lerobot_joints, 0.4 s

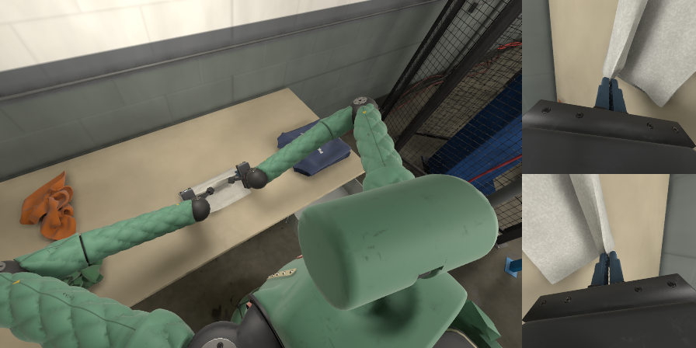R joints 81 46 -115 128 17 -75 13, 664 -142 883, 70 0 -71, 71 0 70, 5. L joints 78 43 -111 128 17 -78 13, 663 118 883, 70 1 -71, -71 -1 -70, 3. Torso joints 751. Base. Camera 113 201 1828, 43 -38 -82, -56 -83 9
{"right_j1.pos": 80.5, "right_j2.pos": 45.7, "right_j3.pos": -114.5, "right_j4.pos": 128.2, "right_j5.pos": 17.2, "right_j6.pos": -75.4, "right_j7.pos": 13.0, "right_grip.pos": 4, "left_j1.pos": 77.7, "left_j2.pos": 43.4, "left_j3.pos": -111.3, "left_j4.pos": 127.6, "left_j5.pos": 17.2, "left_j6.pos": -78.3, "left_j7.pos": 12.7, "left_grip.pos": 3, "t1.pos": 750.7, "forward.pos": 0.0, "left.pos": 0.0, "turn_left.pos": 0.0}

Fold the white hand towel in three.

{"right_j1.pos": 73.2, "right_j2.pos": 45.2, "right_j3.pos": -117.9, "right_j4.pos": 129.6, "right_j5.pos": -3.7, "right_j6.pos": -82.2, "right_j7.pos": 19.7, "right_grip.pos": 5, "left_j1.pos": 71.6, "left_j2.pos": 42.5, "left_j3.pos": -115.9, "left_j4.pos": 129.0, "left_j5.pos": -2.8, "left_j6.pos": -84.8, "left_j7.pos": 19.4, "left_grip.pos": 5, "t1.pos": 750.6, "forward.pos": 0.0, "left.pos": 0.0, "turn_left.pos": 0.0}
